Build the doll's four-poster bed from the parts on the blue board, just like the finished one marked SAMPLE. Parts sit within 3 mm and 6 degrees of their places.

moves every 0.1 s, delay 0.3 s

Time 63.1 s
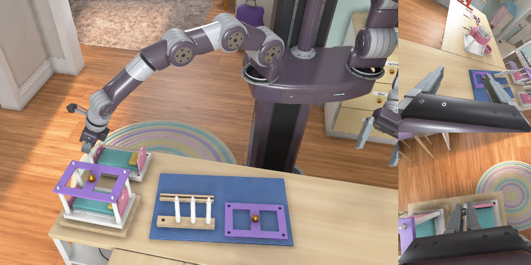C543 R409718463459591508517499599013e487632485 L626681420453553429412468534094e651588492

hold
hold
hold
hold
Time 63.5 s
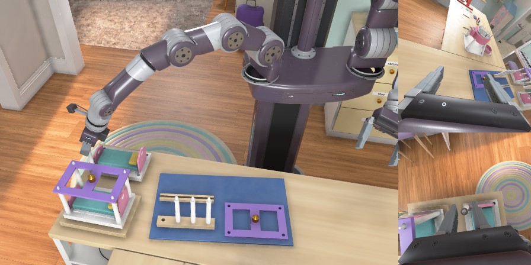C543 R409718463459591508517499599034e487632485 L626681420454553429412468534094e651588492

hold
hold
hold
hold
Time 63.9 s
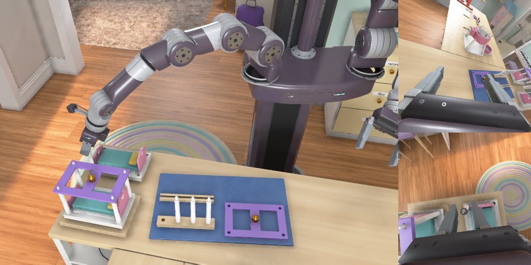C543 R409718463459591508517499599034e487632485 L626681420454553429412468534094e651588492

hold
hold
hold
hold
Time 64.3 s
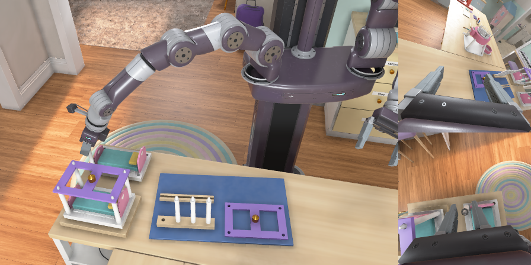C543 R409718463459591508517499599034e487632485 L626681420454553429412468534094e651588492

hold
hold
hold
hold
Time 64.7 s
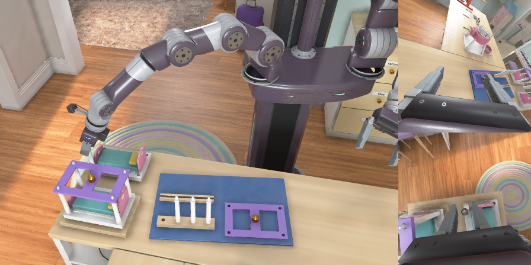C543 R409718463459591508517499599034e487632485 L626681420454553429412468534094e651588492

R500491500
R504481498500499500500
R516474493500497500500
R529473487500494500500
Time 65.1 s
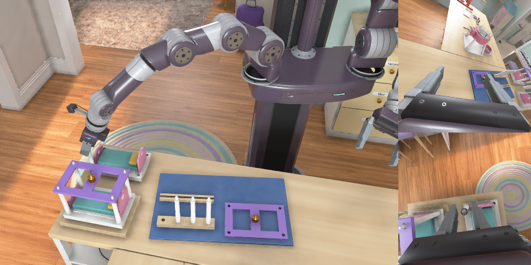C543 R409718463460591508517499599034e487632485 L626681420454553429412468534094e651588492

R540477481500492500500
R546483478500490499500e534467493 Le502502494
R548488476500489499500
R548491474500490499500
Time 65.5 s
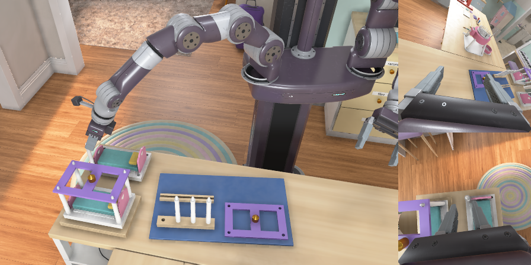C543 R418707459458591505511499599034e492620484 L626681420454553429412468534094e651588492

R547493472500490499500
R546496471500489499500
R546498469500489499500
R545499466500489499500
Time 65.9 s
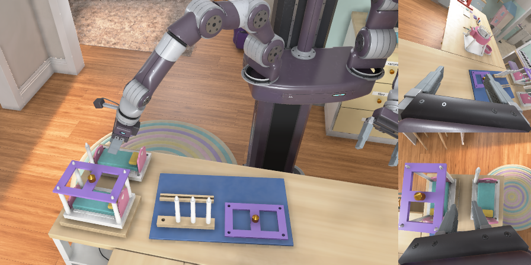C543 R439701448457591499496499600034e505608482 L626681420454553429412468534094e651588492

R544499464500489499500
R542501463499489499500
R541503462499489499500
R540505461500489499500
